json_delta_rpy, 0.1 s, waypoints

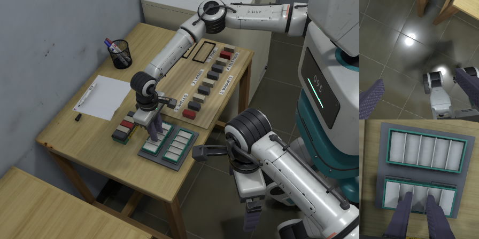R 581 -187 46, 0 0 -100, 58 82 0, 25. L 384 214 300, 0 0 -100, 0 -100 0, 128. Base. Camera 493 542 1036, 0 -62 -79, -99 13 -10

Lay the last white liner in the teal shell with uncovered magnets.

{"right": {"position": {"x": -0.3, "y": -0.3, "z": -16.3}, "rotation": {"roll": -0.2, "pitch": 0.1, "yaw": -0.1}, "grip": 0.17}, "left": {"position": {"x": 1.1, "y": -0.2, "z": -0.5}, "rotation": {"roll": 0.0, "pitch": 0.1, "yaw": 0.0}}, "base": {"forward": 0.5, "left": 0.0, "turn_left": 0.0}}
